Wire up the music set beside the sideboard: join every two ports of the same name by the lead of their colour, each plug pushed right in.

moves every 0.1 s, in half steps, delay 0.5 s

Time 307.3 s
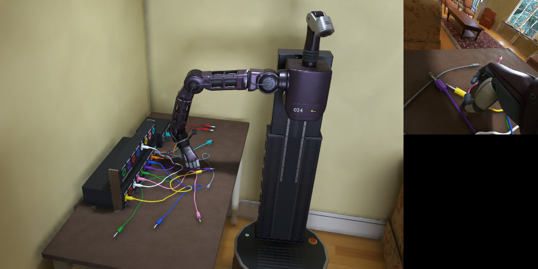C529 R497755632526596510538500407014t514520591i514558591m505537562r491534556l482533550e495651643

hold
hold
Rt500501499
hold
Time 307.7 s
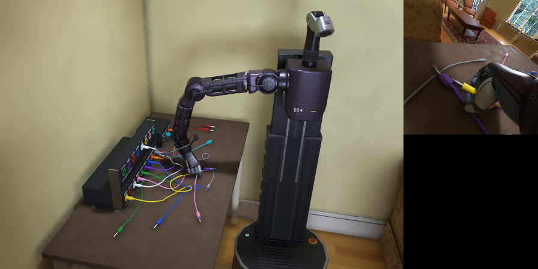C529 R498763632526596510538500407014t514520591i514558591m505537562r491534556l482533550e496659642

hold
hold
Rt500510500i501490500
R503500500500502500500t500502500i500497499r500500499l500500499
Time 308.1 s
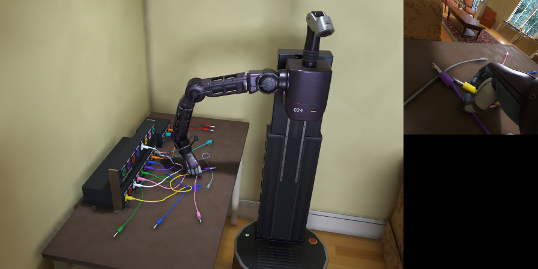C529 R498764633525596510538500407014t514520591i514558591m505537562r491534556l482533550e496660642

Rt501502500i501497500r500501500
Rt501501500i501495500
Ri500496500
R501500499t500503500i500496500
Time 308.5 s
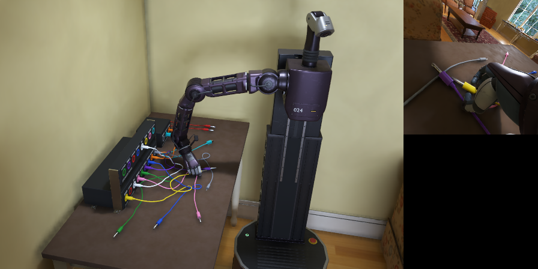C529 R498764632525596510538500407013t514522590i514558591m505537562r491534556l482533550e496660642

Rt500501499i500497499
Rt500505497i501494497m500500498r500500498l500500499
Rt501510495i502490494m500500497l501500498
R501498499i502490495r500500498
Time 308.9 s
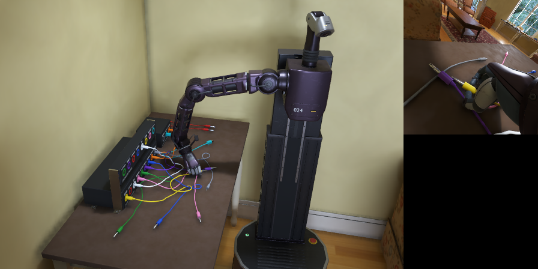C529 R498764633526596510537500407005t514526590i515551592m505537562r492534556l482533550e496660642

R501482499m500500497r500500498l501501498
R501464499r500500498l501500498
R501456499t501510496m500500497r500500498l500500498
R503460500r500500498l500500498
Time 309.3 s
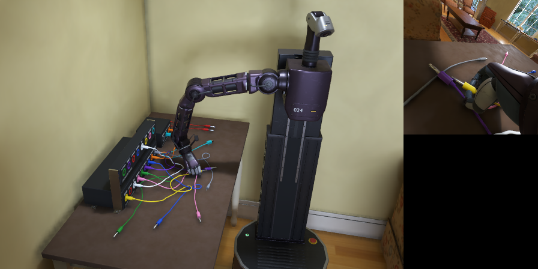C529 R498764633526596510537500407003t514527590i515549591m505537561r492534555l482533549e496660642

R503474500
R501488499i502490495m500500498r500500498l500500498
hold
Rm500500498r500500498l500501499
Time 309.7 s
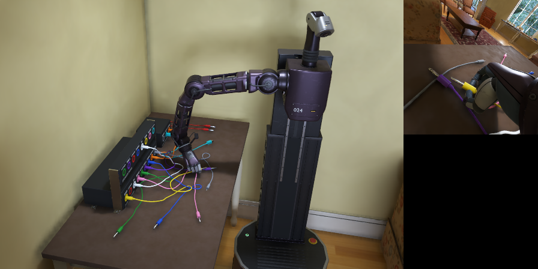C529 R498760632525596510537500407002t514527590i516548591m505537557r492534552l483533546e495657642

hold
hold
Rt503510496m500501499r500501499l500501499
R503486500t504515492i499487491
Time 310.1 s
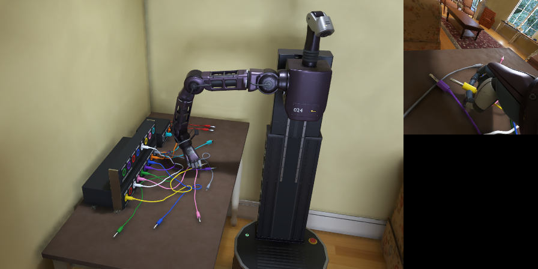C529 R498755632526596510537500407002t514527590i518548592m505537555r492534550l482533544e495651643

R503462500t504516491i499485490
R499442501501494501500t504517491r500501499
R493436499503480500500
R489442497503470500500t503516492
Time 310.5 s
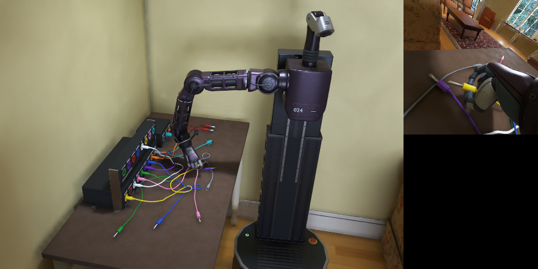C529 R498756632526596510537500407002t513527590i519548592m505537554r492534548l482534544e495651643

R486458497503464500500
R484472499503460500500
R483478497504458501500t503515492i502486491
R483480497503458503500
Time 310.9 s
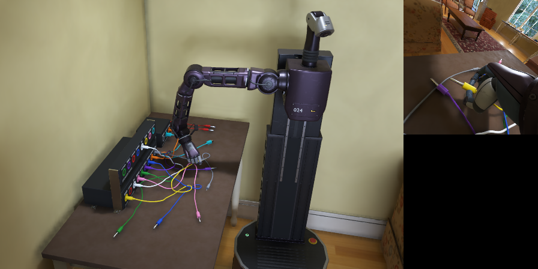C529 R498748633525596511539501408002t514528590i516548591m505538553r492535547l482535543e495645643

R483480497503460503500
R483482497503460503500
R484482496503458503500e500500500
R483482497501458504500
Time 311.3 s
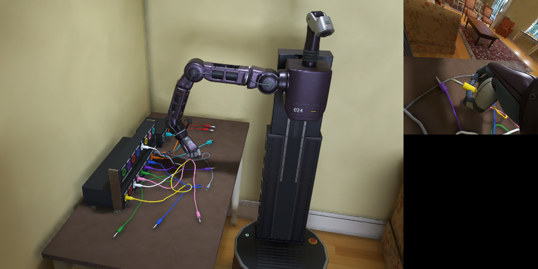C529 R495740633521596519561502421002t514528590i516548591m505538553r492536547l482535543e495638643

R484482499501458504500
R484482499503458503500
R486482497501458501500
R484482496500460503500
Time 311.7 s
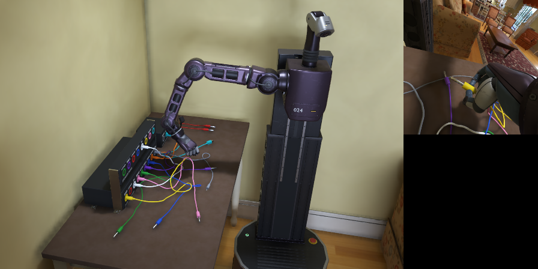C529 R491737633513596525580505441002t515528590i515548591m505538553r492536547l482535543e495637642

R484482499501458504500
R484482499501458504500
R484480499500458503500
R483480497500458503500
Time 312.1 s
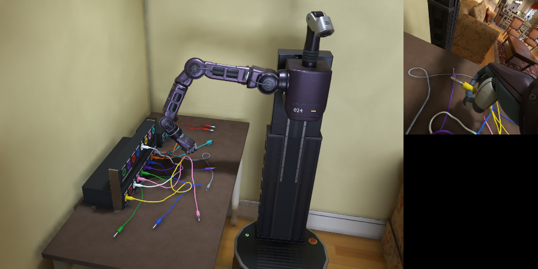C529 R487733633503596529594507466002t515528590i515548591m505538553r492536547l482535543e495636642

R484480499500458503500
R484482499500458506500
R484482499499460504500
R484482499499460504500
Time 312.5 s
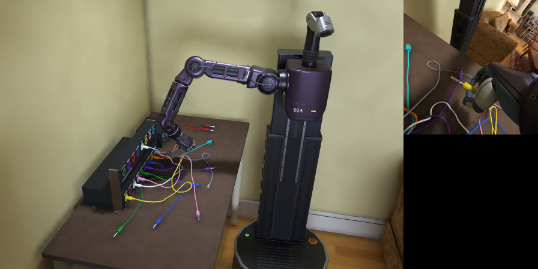C529 R483730632493596528599509493002t515528590i515548591m505538553r492536547l482535543e495634641

R484482501500460503500
R483482500500458503500
R483484500500458503500
R484486499497458503500
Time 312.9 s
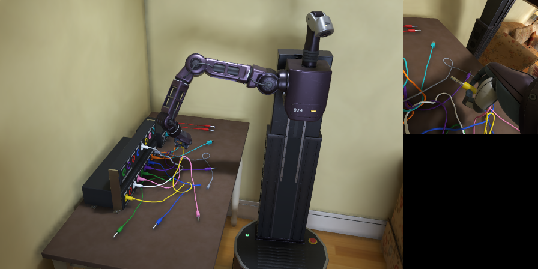C529 R479727632483595525597512522002t515528590i515548591m505538553r492536547l482535543e496632640

R484490499497458503500
R483490500497458503500
R483494500497458503500
R483496500497460503500
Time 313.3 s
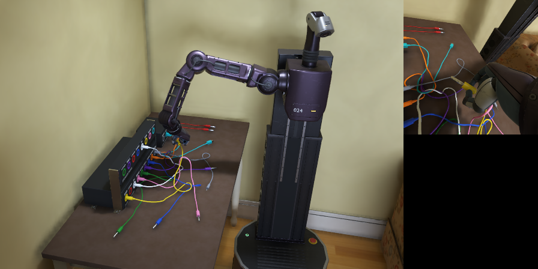C529 R475723632475595518587514547002t515528590i515548591m505538553r492536547l482535543e496628639

R484498499497460503500
R483500500497460503500
R482500501497460503500
R479502501497462503500
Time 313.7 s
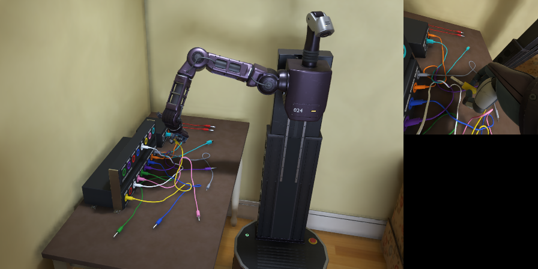C529 R471721632470595508570516570002t515528590i515548591m505538553r492536547l482535543e497625639

R475502503499464501500
R466506505499468501500
R452510508499476501500
R445512510499484501500
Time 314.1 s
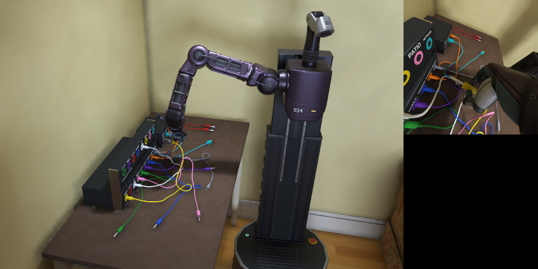C529 R467721631467594498548519586002t515528590i515548591m505538553r492536547l482535543e498623639

R446510511
R463508508
R482502504
hold
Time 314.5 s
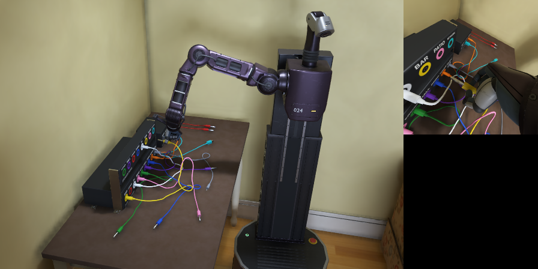C529 R461722632468594489526520594002t515528590i515548591m505538553r492536547l482535543e498622639

hold
hold
hold
hold
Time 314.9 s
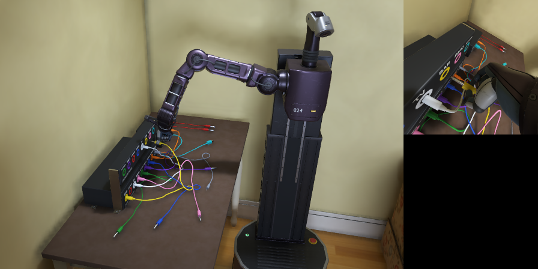C529 R452725634469594487522521595002t515528590i515548591m505538553r492536547l482535543e497627639

Ri503485490
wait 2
R500498500499500496500
R496498501499498493500
R491498503497498491500
R489498506499498493500
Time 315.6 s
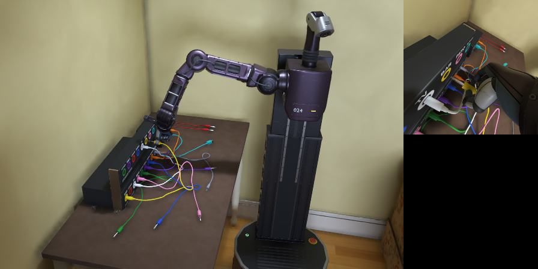C529 R452724634468594487522521595002t515528590i516548591m505538553r492536547l482535543e497627639

R487498504
R489498503501500501500
R493500501503502514500
R497500500506506528500
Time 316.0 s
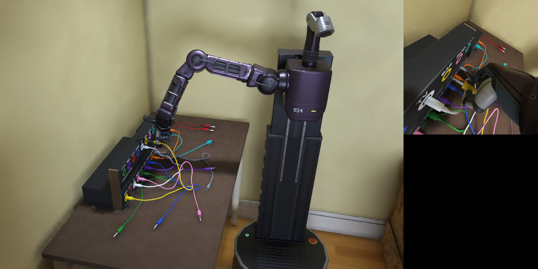C529 R451724634471595486522521595002t515528590i516548591m505538553r492536547l482535543e497627640

R501500499508508537500
R503498497508508537500e499504496
R503498497506504525500
hold
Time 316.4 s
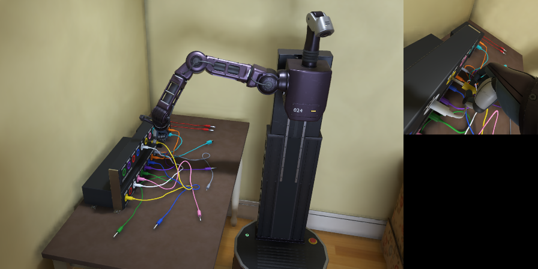C529 R449724635473595485522521595002t515528590i516548591m505538553r492536547l482535543e496629640

hold
Rt501515493i503485491
hold
hold
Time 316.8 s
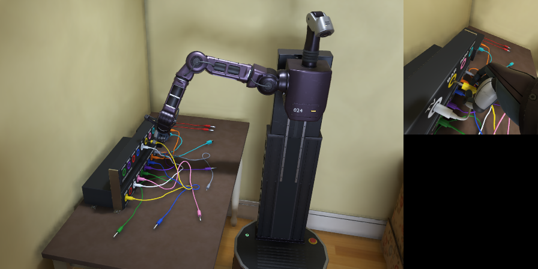C529 R447724635454588491522521595002t515528590i516548592m505538553r492536547l482535543e496628638

R503498500t502513493i503486491
R503498500500502500500t503519489i505481486
R503496497500506500500t504525482i506476479
R499496496t504526482
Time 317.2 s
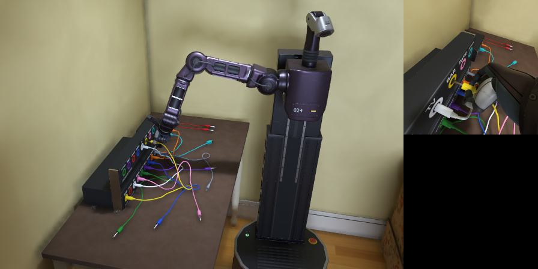C529 R447724635450586492521521595002t515528590i515548592m505538553r492536547l482535543e496629639

R492496497t504526481i506475478
R486496500501502501500
R484496501500504503500
R484498501500506500500
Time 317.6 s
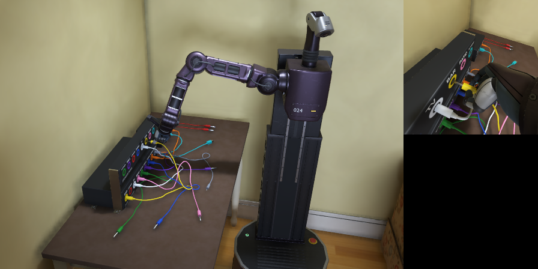C529 R447724635450586492522521595002t514528590i515548592m505538553r492536547l482535543e496629639

R483498503500506500500
R484498501500506500500
R483498503500506503500
R480498503500506503500t506524482i507474476
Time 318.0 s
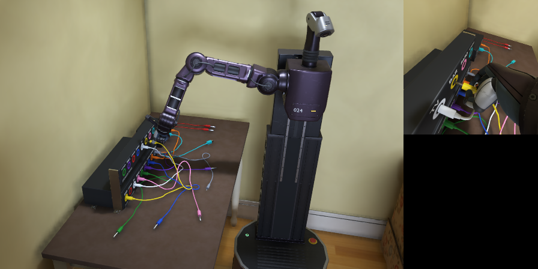C529 R446724635450586494524521595001t514529590i515549592m505538553r492536547l482535543e496630639

R477498503501506501500
R477500503500506500500
R479498501500506500500
R480498500499508501500
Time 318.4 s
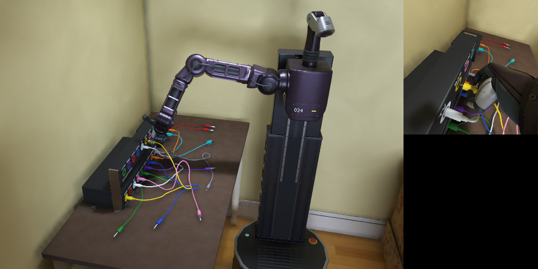C529 R444724636450586496528521594001t512530590i515549592m505538553r492536547l482535543e496632639

R480498500500512503500
Rt508524483i507473479
R483496503501498501500
R484496504501488501500
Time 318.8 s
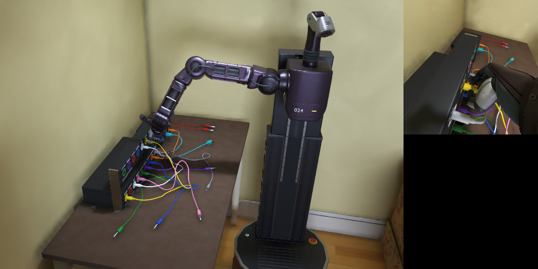C529 R441724636449586498532521592001t511530590i515550592m505538553r492536547l482535543e495635639

R486498506501484501500
R487500504500486500500
R491500503500494500500
R493498501
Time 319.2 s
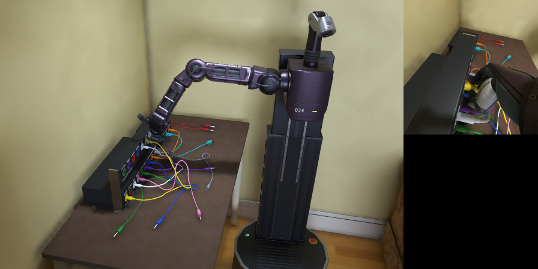C529 R440724636449586501538521590000t509531589i515551592m505538553r492536547l482535543e495637638

hold
hold
hold
hold
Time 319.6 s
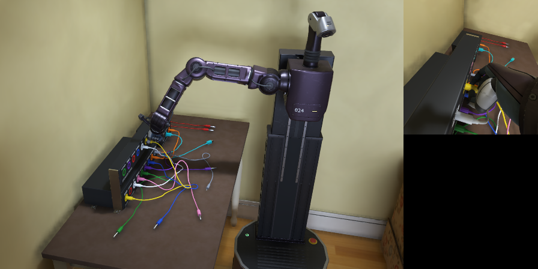C529 R440724636449586498531521593000t509531589i515551592m505538553r492536547l482535543e495636639

hold
R500500500t504513493i503484491
R507500499t499500500i500499500
R509500497t500498500i500502500
R506500497500500500500t499496499i499504500
